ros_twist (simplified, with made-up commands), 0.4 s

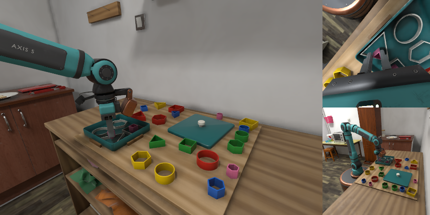R 531 -26 60, -1 0 -100, 40 91 0, 23. Base. Camera 304 -543 340, 65 68 -34, 71 -70 -5

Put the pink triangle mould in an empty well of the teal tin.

twist: {linear: {x: 0.000, y: 0.001, z: -0.033}, angular: {x: 0.00, y: 0.00, z: 0.00}}
gripper: {position: 0.019}
cmd_vel: {linear: {x: 0.000, y: 0.000}, angular: {z: 0.000}}
